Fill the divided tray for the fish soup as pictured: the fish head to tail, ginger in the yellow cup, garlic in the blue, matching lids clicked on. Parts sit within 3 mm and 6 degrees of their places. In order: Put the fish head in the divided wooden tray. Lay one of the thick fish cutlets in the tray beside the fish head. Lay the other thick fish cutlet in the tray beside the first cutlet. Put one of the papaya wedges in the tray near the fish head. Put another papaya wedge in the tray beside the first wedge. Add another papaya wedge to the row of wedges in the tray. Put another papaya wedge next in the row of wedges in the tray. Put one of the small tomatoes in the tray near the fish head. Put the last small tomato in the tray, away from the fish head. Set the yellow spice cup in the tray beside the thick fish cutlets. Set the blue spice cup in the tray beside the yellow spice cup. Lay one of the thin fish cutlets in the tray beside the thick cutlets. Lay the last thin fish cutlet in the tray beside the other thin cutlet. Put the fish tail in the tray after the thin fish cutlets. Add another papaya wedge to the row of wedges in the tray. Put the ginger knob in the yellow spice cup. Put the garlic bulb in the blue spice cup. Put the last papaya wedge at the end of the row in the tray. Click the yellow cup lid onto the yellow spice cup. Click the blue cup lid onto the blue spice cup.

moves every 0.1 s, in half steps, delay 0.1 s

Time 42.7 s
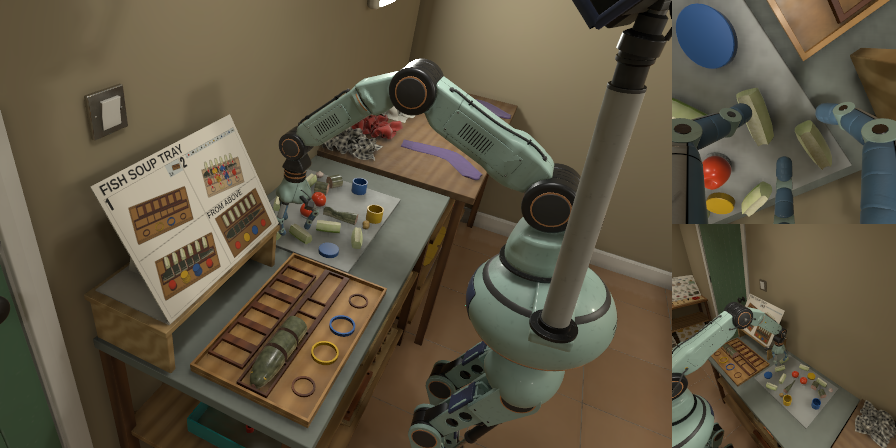C534 R487705544501600501400501499069t500457646i537521646m464521646e552592515

R437514529
R476506510
hold
hold
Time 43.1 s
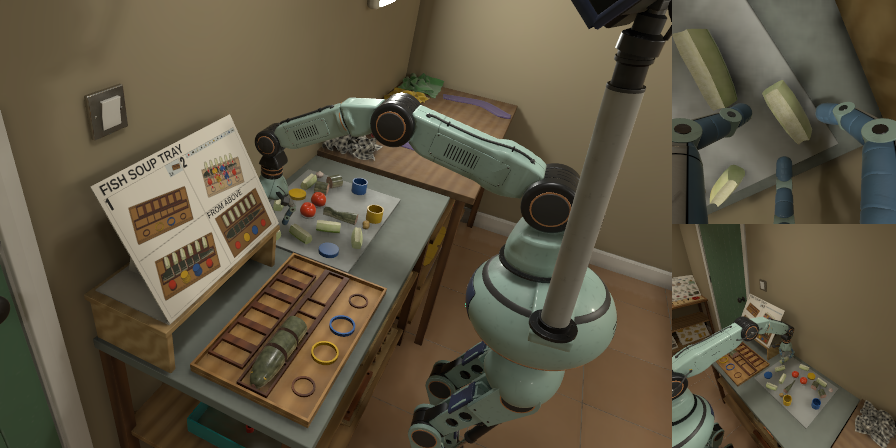C534 R474708551500600501400500499069t500457646i537521646m464521646e547610518

hold
hold
R501510498t500505500i496498500m504497500
R501522498
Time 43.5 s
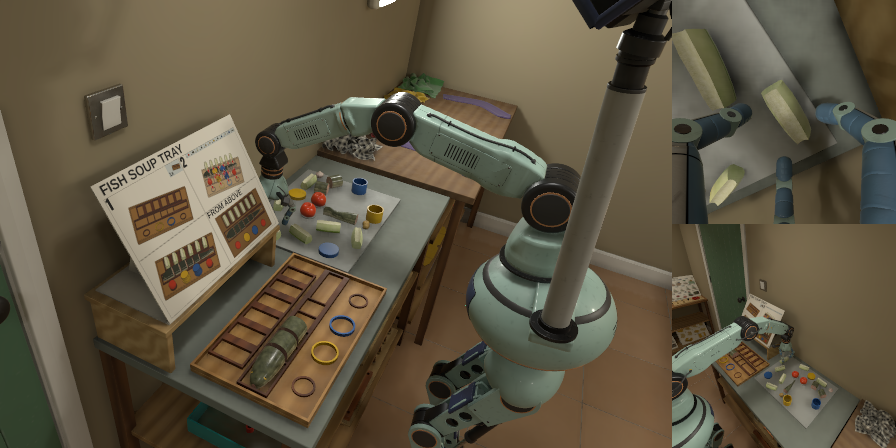C534 R474708551499600501400499499069t500457646i537521646m464521646e547610518

R501530498i496498500
R500530500t500502500i496498500m503498500
R500522500t500506499i492495498m508496498
R500516500t500502500i498499500m502499500
